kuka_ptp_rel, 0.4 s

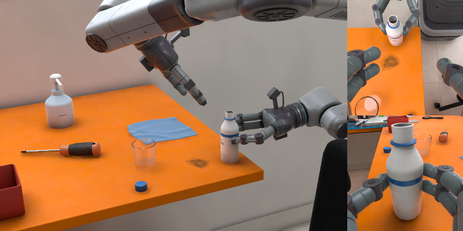R joints 53 -18 -91 61 27 -1 105, 429 467 63, 11 98 -16, 99 -11 0, 34, tips 0 -25 145, 12 26 146, -12 26 146. L joints 31 105 -44 79 -39 89 147, 412 577 196, -5 -58 -81, -100 7 0, 70, tips 0 48 146, 12 -37 147, -12 -40 147. Torso joints 193. Camera -586 1021 578, 86 -35 -37, -39 -92 -4

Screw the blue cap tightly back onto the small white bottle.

R: GRIP(19.1)
L: PTP_REL {A1 -1.88, A2 3.21, A3 -0.40, A4 1.45, A5 -8.83, A6 -8.51, A7 -0.14}
L: GRIP(45.2)
L: SET_thumb({thumb_x 0.0, thumb_y -11.6, thumb_z -1.0})
L: SET_index({index_x 0.0, index_y 6.0, index_z -0.9})
L: SET_middle({middle_x 0.0, middle_y 7.5, middle_z -0.9})
